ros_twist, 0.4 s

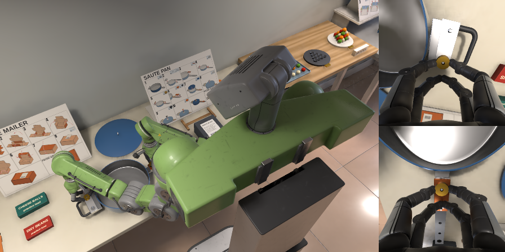R 470 165 886, 0 -1 -100, 98 18 0, 19, tips 18 -17 146, 18 18 146, -18 6 146, -18 -4 146. L 475 505 883, 0 0 -100, -29 96 0, 19, tips 20 19 145, 18 -15 146, -18 -5 145, -18 5 145. Base. Camera -282 346 2041, 57 -28 -77, -48 -88 -3

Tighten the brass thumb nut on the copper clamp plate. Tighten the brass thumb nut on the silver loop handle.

right_twist: {linear: {x: 0.000, y: 0.000, z: 0.000}, angular: {x: 0.00, y: 0.00, z: 0.00}}
right_gripper: {position: 0.025}
right_thumb: {thumb_x: -0.001, thumb_y: -0.032, thumb_z: 0.007}
right_index: {index_x: 0.000, index_y: 0.040, index_z: 0.010}
right_middle: {middle_x: 0.000, middle_y: 0.039, middle_z: 0.016}
right_ring: {ring_x: 0.000, ring_y: -0.039, ring_z: 0.014}
left_twist: {linear: {x: 0.000, y: 0.000, z: 0.000}, angular: {x: 0.00, y: 0.00, z: 0.00}}
left_gripper: {position: 0.024}
left_thumb: {thumb_x: 0.003, thumb_y: 0.031, thumb_z: 0.009}
left_index: {index_x: 0.000, index_y: -0.040, index_z: 0.013}
left_middle: {middle_x: 0.000, middle_y: -0.038, middle_z: 0.016}
left_ring: {ring_x: 0.000, ring_y: 0.038, ring_z: 0.016}
cmd_vel: {linear: {x: 0.000, y: 0.000}, angular: {z: 0.000}}
